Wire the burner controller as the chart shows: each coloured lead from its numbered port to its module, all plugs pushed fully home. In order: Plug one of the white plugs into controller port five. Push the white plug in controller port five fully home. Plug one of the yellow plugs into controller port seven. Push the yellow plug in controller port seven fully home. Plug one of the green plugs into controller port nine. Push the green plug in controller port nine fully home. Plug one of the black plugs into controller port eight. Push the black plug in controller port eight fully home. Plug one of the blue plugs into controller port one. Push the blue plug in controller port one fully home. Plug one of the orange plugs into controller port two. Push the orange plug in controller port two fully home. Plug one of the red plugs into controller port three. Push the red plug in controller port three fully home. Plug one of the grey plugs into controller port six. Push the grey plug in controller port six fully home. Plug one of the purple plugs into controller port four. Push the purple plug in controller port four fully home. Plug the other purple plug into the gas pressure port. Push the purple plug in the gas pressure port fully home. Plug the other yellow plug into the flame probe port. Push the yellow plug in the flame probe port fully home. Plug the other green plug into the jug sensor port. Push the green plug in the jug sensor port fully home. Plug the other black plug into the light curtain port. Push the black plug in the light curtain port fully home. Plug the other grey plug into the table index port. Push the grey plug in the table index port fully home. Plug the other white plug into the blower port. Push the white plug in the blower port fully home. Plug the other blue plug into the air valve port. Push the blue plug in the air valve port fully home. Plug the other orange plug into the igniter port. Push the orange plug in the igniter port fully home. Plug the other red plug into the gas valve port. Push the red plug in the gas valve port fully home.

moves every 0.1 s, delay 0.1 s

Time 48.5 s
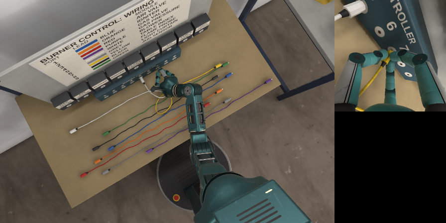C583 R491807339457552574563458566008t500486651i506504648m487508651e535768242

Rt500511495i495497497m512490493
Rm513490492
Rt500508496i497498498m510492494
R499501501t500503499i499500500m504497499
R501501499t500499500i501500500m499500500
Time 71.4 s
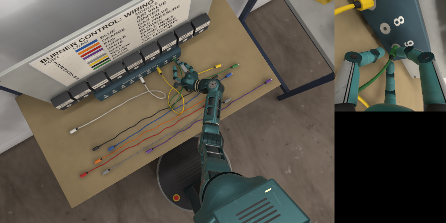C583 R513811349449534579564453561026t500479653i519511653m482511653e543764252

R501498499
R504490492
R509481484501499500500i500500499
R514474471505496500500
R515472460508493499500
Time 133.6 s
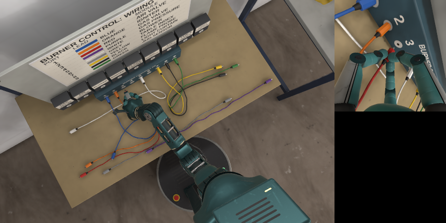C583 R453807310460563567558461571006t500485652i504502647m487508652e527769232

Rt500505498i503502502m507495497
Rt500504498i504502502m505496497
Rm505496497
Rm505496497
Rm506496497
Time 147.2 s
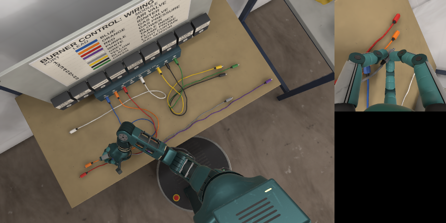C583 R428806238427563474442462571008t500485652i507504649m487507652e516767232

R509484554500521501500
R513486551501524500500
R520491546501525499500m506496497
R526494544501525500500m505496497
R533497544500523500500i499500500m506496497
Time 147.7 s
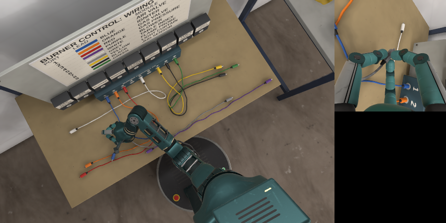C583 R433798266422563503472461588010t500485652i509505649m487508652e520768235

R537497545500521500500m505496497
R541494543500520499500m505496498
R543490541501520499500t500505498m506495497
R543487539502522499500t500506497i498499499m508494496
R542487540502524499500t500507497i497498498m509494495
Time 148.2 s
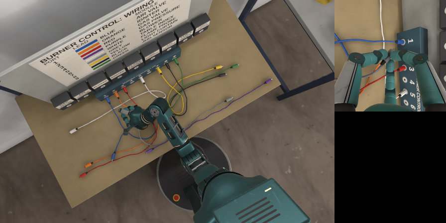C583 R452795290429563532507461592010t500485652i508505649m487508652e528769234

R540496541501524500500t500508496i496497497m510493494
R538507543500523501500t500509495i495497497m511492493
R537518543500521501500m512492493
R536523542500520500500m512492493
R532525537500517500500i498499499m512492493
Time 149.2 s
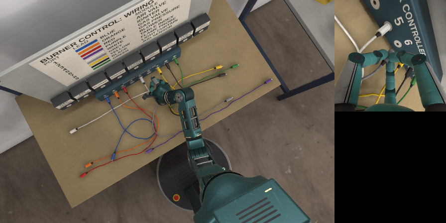C583 R484806327460563567558461571006t500486651i504502647m487507652e533769238

Rm507494496
Rm507494496
Rt500505498i503502502m505495497
Rt500504499m504496498
R498500503499500499500t500504498m505495497
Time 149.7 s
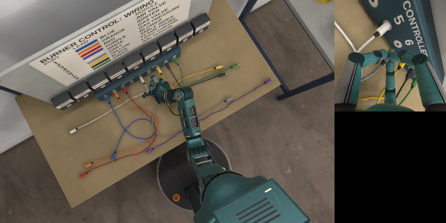C583 R484807328460563567559461571008t500485651i506503648m487507652e533769238

R496500506t500505498m505495498
R495499507m505495497
R496500506500501500500m505495497
R497500506m505495497
R498500505501500501500m505495497
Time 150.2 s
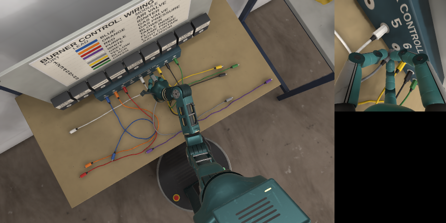C583 R482807331461563567559461571009t500485652i508504649m487508652e532768241

R498500503504500503500m505495497
R499501501507500504500m505495497
R499501501508500505500m505495497
R500501501508499504500i499499500m506494497
R499501502506499503500t500507497i497499499m508493496
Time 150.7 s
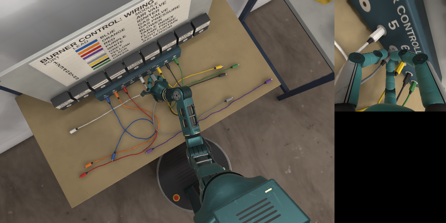C583 R481807332458556571561459568009t500485652i508505649m487508652e533769239

R498500503t500508496i496498498m509492495
R498500504t500510495i495497497m511492494
R498500504t500510495i495497497m512491493
R497500505t500511495i495497497m514490492
R497500506m514490491
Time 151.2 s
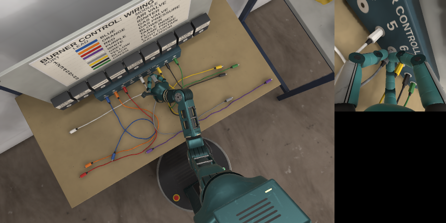C583 R481807333456551574561457566005t500486651i503502647m487507652e533769238

Ri497498498m514490492
R497500505m513490492
Rm513490492
Rm513490492
R498500504t500509496i498499498m510492494
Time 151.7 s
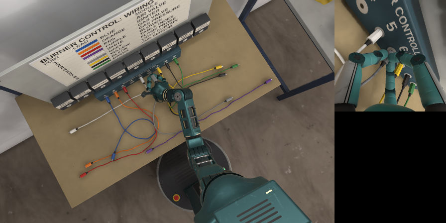C583 R481807333456552574561457566005t500486651i503502647m487507652e533769239

R499500502t500503499i499500500m504497499
R500501500t500499500i501500500m499500500
R501501499503500502500t500499500
R501501499506500503500t500498499i502501500m499501499
R501501498507500504500t500498499i503502500m498501499
R501501498507500504500t500496500i504502501m497502500
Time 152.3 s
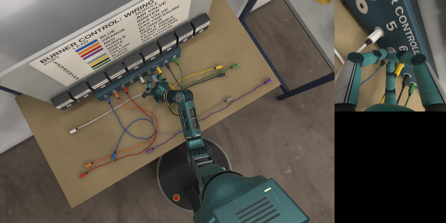C583 R481807333455547576562456565008t500483652i504502647m486508652e534769236

R502503497507500504500
R502506497506500503500i507504503
R501507496505500503500i509505504m498501501
R501506497505500503500t500498501i509505504
R501504497
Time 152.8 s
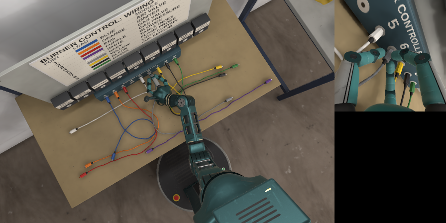C583 R482809332452536580565453559019t500480651i511507649m483510652e535770232

R501501499t500498501i504502502
Rt500498501m499501500
Ri502501501
hold
Rt500503500i498499500m503498500
R499502499t500506500i496497500m504497500
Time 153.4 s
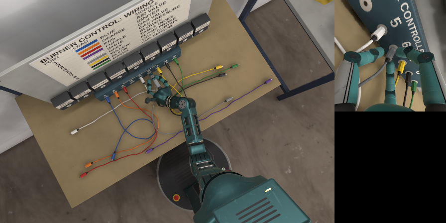C583 R482810331452533581566453558027t500477653i518511653m481511653e535770231

R499503499t500506500
Rt500506500i495497500m505497500
Rt500506500i495497500m505497500
Rt500506500i495497500m505497500
Rt500503499i497499499m502499499
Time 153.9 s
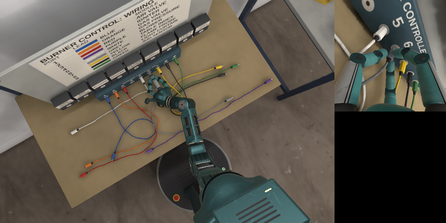C583 R482810331452533581566453558014t500485653i513508653m487508653e535770231

Rt500513494i485491492m515492492
Rt500522487i474485482m526485482
R499501501t500527483i468481475m532482475
Rm531482476
Rt500525484
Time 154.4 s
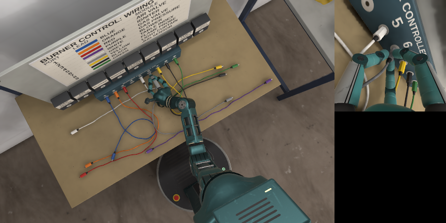C583 R482810331452532581566453558009t500488653i512507653m489506652e535770231

hold
hold
R500502503500497500500
R499502505500494500500
R498501507
R496502508
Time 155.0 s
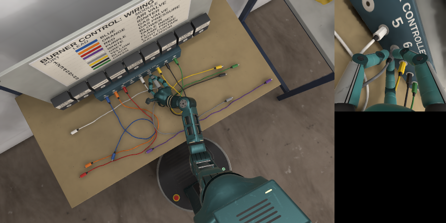C583 R482810331448532580564452560008t500489652i512507653m489506652e535770233

R495501510
R493501511500500500500
R493502513
R493502512
hold
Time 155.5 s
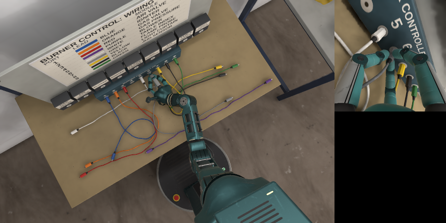C583 R481810332447532579563453561008t500489652i512507652m489506652e535770235

R495502510
R498502505
R500502500
R501502499
hold
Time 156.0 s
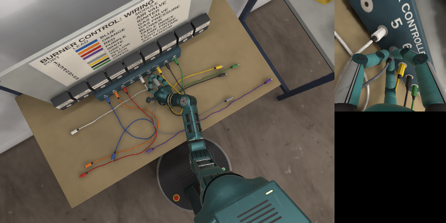C583 R481810332447531579563452561008t500489652i512507653m489506652e535770234

hold
R500502499t500524485i469482476m529483477
Rt500517490i477487484m522487484
R501502498t500502497i493496495m506497495
R502502497t500492500i504503499m494503500
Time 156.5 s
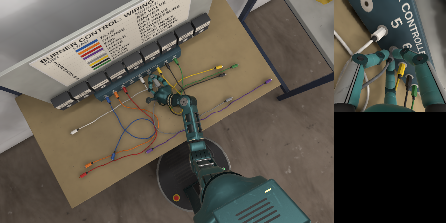C583 R481810332447531579563452561008t500489652i512507653m489506652e535770234

R502502495t500491500i506503500m492504500
R503501494t500491501i506503500m492505501
Rt500493501i504502500
R501500499i501501500m498501500
hold
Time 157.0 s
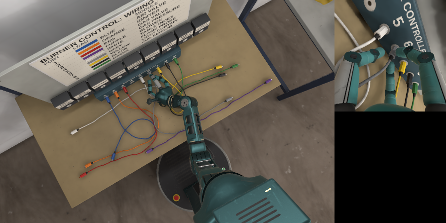C583 R482810331447532579563453561027t500478653i519511652m481511652e535770232

Ri499499500m501499500
Rt500501500
R501498498
R505490492t500502500
R511482484498500500500
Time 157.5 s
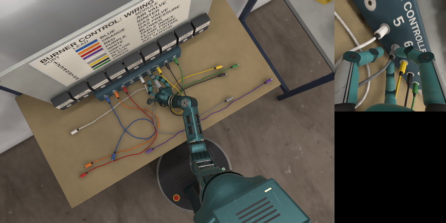C583 R482810330447532579563453561027t500477653i518511652m482511652e535770232

R520477472495502500500t500501500
R529477461491504500500t500501500
R538480452488507499500
R544483450486510499500
R550488457485514498500
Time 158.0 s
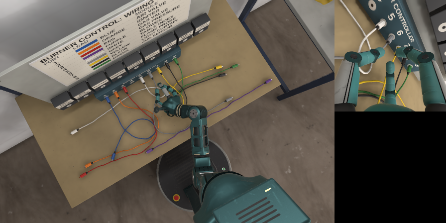C583 R495800315452542577566460563025t500479653i518510652m482510652e538771216

R554492470485518498500
R560499490488521498500
R565505508492524499500
R568509520495525499500
R568510524497525499500
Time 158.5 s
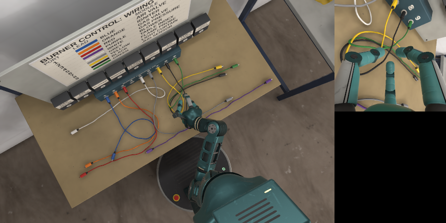C583 R524798303477560577583471547025t500479653i518510652m482510652e534770205

R569509524498525498500
R569509521498526497500
R570508517498528497500
R570507514498530496500
R571507513498531496500
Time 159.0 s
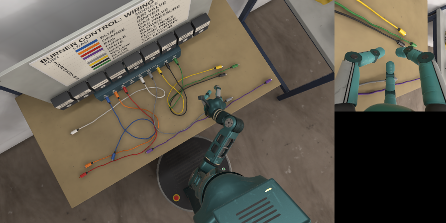C583 R560803314514563576595470508025t500479653i518510652m482510652e536771215

R571507513498532496500
R571507514498531496500
R568506514498530497500
R561505512499526497500
R551504510499521497500
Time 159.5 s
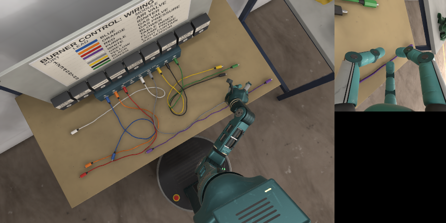C583 R596807320553564555584464461025t500479653i518510652m482510652e544771227

R537503508500515498500
R525502506500510499500
R513501503500505499500
hold
R501500500
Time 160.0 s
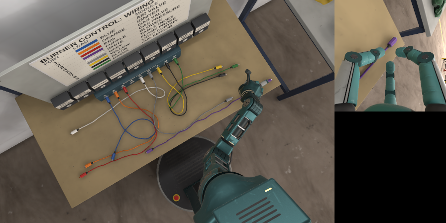C583 R614808323567563540571461442025t500479653i518510652m482510652e550769236

R500500500500500500500
R502500501
R510503506500501500500
R519506512500502500500
R524511515500502500500
R523515515500502500500
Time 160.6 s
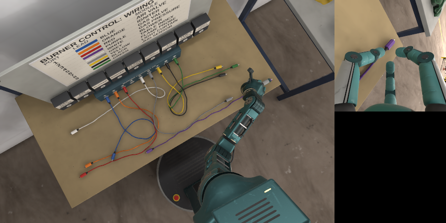C583 R618809325567563539570461440025t500479653i518510652m482510652e553767239

R516518510
R509516505
R503510501
hold
hold
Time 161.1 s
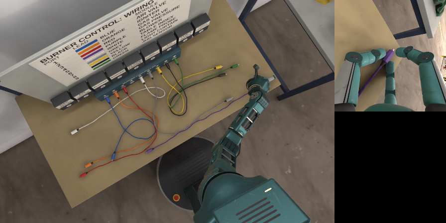C583 R626816330569562538569461439023t500481652i518510652m483510652e559764246

Rt500501501i498499500m502499500
Rt500503500i496498500m504498500
Rt500504500
Rt500503501i496498500m503498501
Rt500501500i497499499m502499499
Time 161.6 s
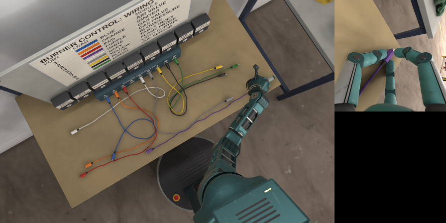C583 R626816330568562538569461439017t500484652i515509652m486508652e559764246

Rt500504498i493496496m507496496
Rt500508495i489494493m512493492
Rt500508495i490494494m512493493
Rt500509495i493496496m513493493
Rt500509496i497498499
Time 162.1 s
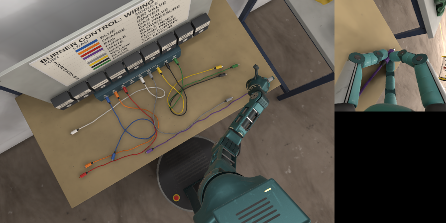C583 R626816330568563538569461439006t500486651i505503647m487508651e559764246

hold
hold
R496494501
R492487504499498501500
R482480512500495500500t500508497i499500500m510494495
R471478518500492499500t500506498i502501501m508495496
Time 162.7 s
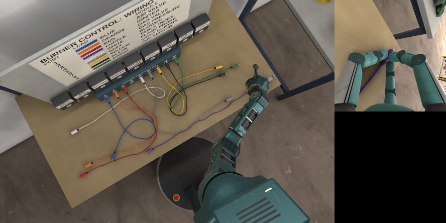C583 R624814331568563538570461440006t500486651i504502647m487507651e558764246

R459478523500489499500m508495496
R451478525499488499500t500506497
R446479524499487499500t500503498i504502502m505497498
R445480521500486499500
R444481517500485499500t500505498i501501501m506496497
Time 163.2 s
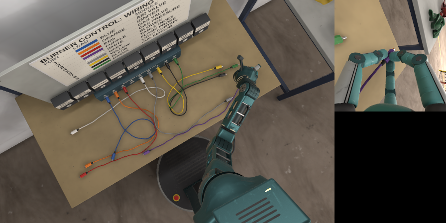C583 R603803342561562549579459454008t500485652i506504648m487508652e552765247

R443482513500483499500t500504498m506496497
R442485506500480500500t500506497i498499499m507495496
R442490499500477500500i497498498m508494495
R442495493501476501500t500507497i496498498m510494495
R442500489501478501500t500508496i496498497m511493494
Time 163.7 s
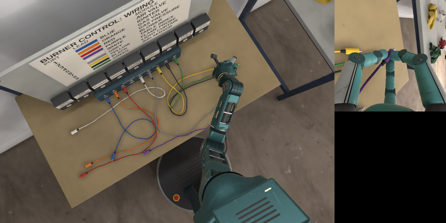C583 R573795347543562566589458482008t500485651i507504648m487508652e546767244

R441503486501481501500t500509496i496498498m512492494
R440503485500483500500
R440500482500484500500i498499499
R441496480499484500500t500508496i501500500m510493494
R443491478499483501500t500509496i499499500m511493494
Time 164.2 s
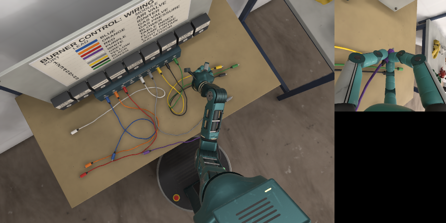C583 R542795340518561577590458512006t500486652i504502647m487507652e540770235

R446485478499483501500i499499499m512492493
R446483478499482501500m512492493
R445485479499481501500t500510495m512492493
R443494482499481501500m512492493
R442503484499482501500i499499500m512492493
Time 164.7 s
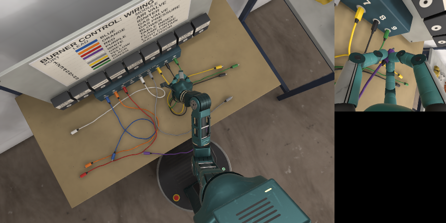C583 R512788329493562578582460539006t500486652i504502647m487507652e537770230

R442512485499483501500m512492493
R443518485499484501500m512491493
R445523484500485501500m512491493
R448526483500487501500m511491493
R454527484500489501500m511491493
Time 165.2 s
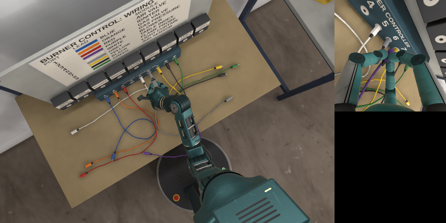C583 R482795320471563572568461562006t500486652i504502647m487507652e533770230

R461525488500490501500m511491493
R472522496500493500500i500499500m511491493
R482517503i500499500m511491493
R491509504i500499500m511491493
R497503502499499501500t500508496i502500501m509492494
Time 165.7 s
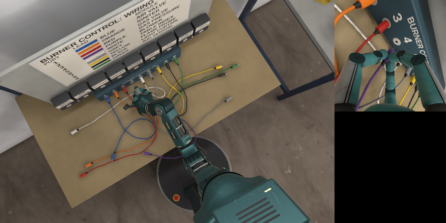C583 R464807315461563567559460571006t500486652i504502647m487507652e530770232

Rt500506497i504501502m507493495
Ri503501502m507493495
Rt500505498i502501501m505494497
R500500501i502501500m505495497
R498499503500502499500i501501500m505494497
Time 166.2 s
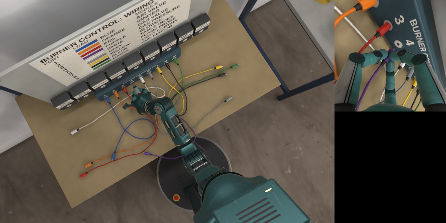C583 R463807316460563566558462572008t500485652i506504649m487508652e529770233

R497499506500503499500m506494497
R496499507499503500500m506494496
R496500507499502500500m506494496
R496500506500501500500m506494496
R497500504502500501500m505494497
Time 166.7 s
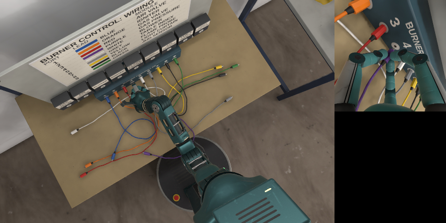C583 R462807318463564567561462570009t500485652i507504649m487508652e528769235

R499500503505499503500m505494497
R500501502507499504500m505494497
R500501501508499505500m505494497
R500501501508499505500m505494497
R499501502506499503500m505494497
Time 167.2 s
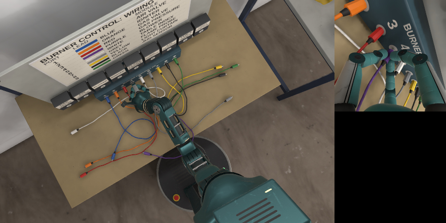C583 R461807320459556572562459567009t500485652i507504649m487508652e529769233

R498501503t500507497i498499499m507493496
Rt500506497i499499499m506493496
R497499504t500507497i498499499m507492496
R497499506t500508496i497498498m509491494
R496500507t500509496i496497498m511490494
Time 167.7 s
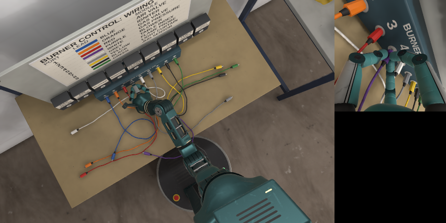C583 R461807320457551574562457565008t500486652i506504648m487508652e530770232

Rt500510495i495497497m512489492
Rt500511494i495497497m513489491
Rm513489492
Rt500511495m513489492
Rt500508496i498499499m510492494
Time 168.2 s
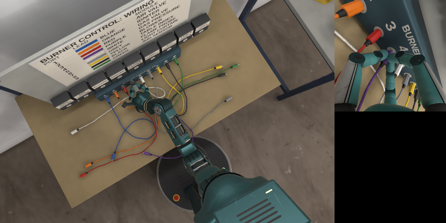C583 R460807321457552574562457565003t500486651i502501646m488507651e529770233

R499500501t500503499i499500500m503497498
R501501497t500497501i501500500m498501501
R501502496502500502500t500496501i502501500m497502501
R501502497505499503500t500494501i508505503m494503501
R501502498507499504500t500494501i509505503m494503501
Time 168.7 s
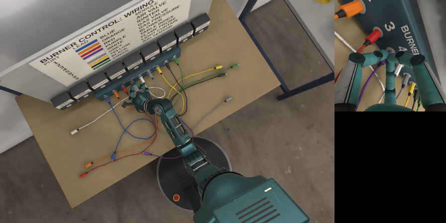C583 R460807321457550575563457565004t500486651i502501645m488507651e530770232

R501501498508499504500t500496500
R502503497507500504500t500498500i505503502
R502505497506500503500t500499500i506503502
R502507496505499503500t500498501i506504503m499501500
R502506496505499503500t500498501i506503503m498501501
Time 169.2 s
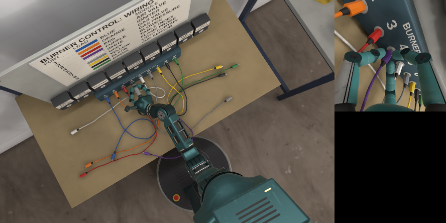C583 R461808320453538580565454560019t500480652i512507649m483510652e532771228

R502504498t500497501
Rm498501501
Ri502501501
hold
R500501500t500502500i498499500m502499500
R500503500t500505500i495497500m505497500
